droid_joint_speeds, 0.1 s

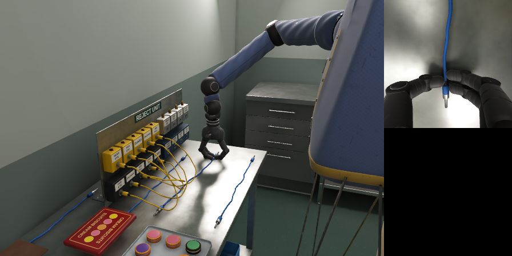R joints 87 58 -120 109 -61 -12 142, 622 -415 2, -1 -3 -100, 100 -6 -1, 6, tips 0 -19 158, 15 6 160, -15 13 160. Torso joints 860. Base. Camera 150 938 689, 37 -86 -35, -92 -39 -2

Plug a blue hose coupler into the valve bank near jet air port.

[0.00, 0.00, 0.00, 0.00, 0.00, 0.00, 0.00, 1.00, 0.000, 0.020, -0.015, 0.000, -0.013, -0.009, 0.000, -0.010, -0.009, 0.000, 0.000, 0.000, 0.00]
